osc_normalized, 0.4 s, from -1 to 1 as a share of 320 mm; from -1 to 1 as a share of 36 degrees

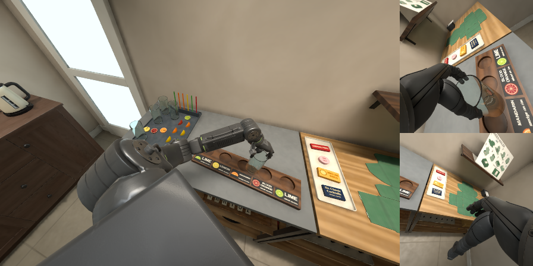R 388 -391 1310, 0 0 -100, 100 0 0, 81, tips 13 -10 103, 18 89 104, 3 90 105, -11 90 102, -24 88 86. L 550 138 1028, 0 0 -100, -76 65 0, 66, tips 13 0 105, 20 -78 106, 5 -78 105, -9 -36 47, -18 -35 43. Base. Head 50 48. Camera 104 59 1586, 43 51 -74, 76 -64 0

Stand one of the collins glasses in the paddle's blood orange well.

[0.001, -0.003, -0.001, 0.000, 0.000, 0.000, -1.00, 0.000, 0.000, 0.000, 0.000, 0.000, 0.000, 0.000, 0.000, 0.000, 0.000, 0.000, 0.000, 0.000, 0.000, 0.000, 0.072, -0.118, -0.026, -0.003, 0.008, -0.213, -0.26, 0.000, 0.000, 0.000, 0.000, 0.000, 0.000, 0.000, 0.000, 0.000, 0.000, 0.000, 0.000, 0.000, 0.000, 0.000, 0.000, 0.000, 0.000, 0.000, 0.000]
